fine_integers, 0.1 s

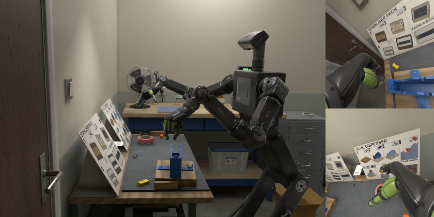R 586 -372 266, 13 79 -59, 92 -32 -22, 96, tips 15 -12 123, 21 106 124, 4 106 125, -13 107 122, -28 104 102. L 584 323 221, 11 2 -99, -98 -16 -11, 9, tips 15 -30 124, 15 -64 126, 7 -44 74, -10 -40 66, -21 -39 60. Base. Camera 877 1538 556, -20 -96 -17, -98 20 2
58599,-37216,26552,-19655,-12497,-7832,9600,1498,-1200,12308,2110,10566,12423,397,10622,12530,-1253,10670,12162,-2815,10437,10222,58357,32284,22059,-23285,19734,-1149,859,1458,-3007,12444,1546,-6356,12580,653,-4376,7391,-996,-4010,6589,-2106,-3935,5954,0,0,0

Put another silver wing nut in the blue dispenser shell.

58579,-37305,26520,-19644,-12482,-7842,9600,1493,-1193,12310,2113,10562,12425,393,10618,12531,-1256,10666,12164,-2816,10434,10224,58355,32197,22111,-23263,19732,-1148,807,1474,-3009,12449,1519,-6364,12532,645,-4372,7344,-1001,-4019,6560,-2107,-3931,5891,3007,4597,-497
